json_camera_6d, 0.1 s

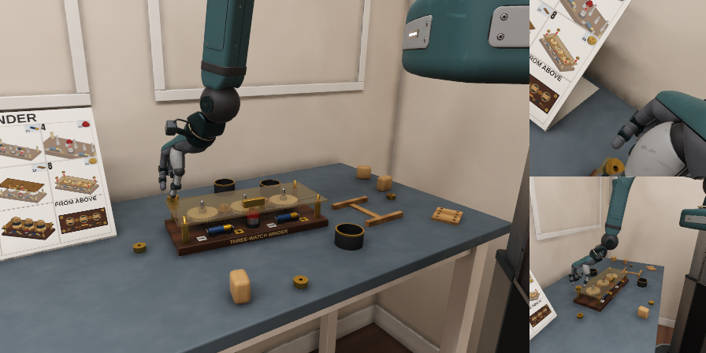R -211 25 833, -23 95 18, -59 -29 76, 20, tips 15 22 124, 15 71 125, 7 43 73. Base. Camera 385, 1 -95 -31
{"arm": {"position": [-0.211, 0.025, 0.833], "rotation": [-0.774, -0.070, -0.629, -0.588, -0.289, 0.756], "gripper": 0.020, "thumb": [0.015, 0.022, 0.124], "index": [0.015, 0.071, 0.125], "middle": [0.007, 0.043, 0.073]}, "base": [0.000, 0.000, 0.000]}

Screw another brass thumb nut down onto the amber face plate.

{"arm": {"position": [-0.222, 0.030, 0.815], "rotation": [-0.707, 0.039, -0.707, -0.691, -0.256, 0.676], "gripper": 0.020, "thumb": [0.015, 0.022, 0.124], "index": [0.015, 0.071, 0.125], "middle": [0.007, 0.044, 0.074]}, "base": [0.000, 0.000, 0.000]}
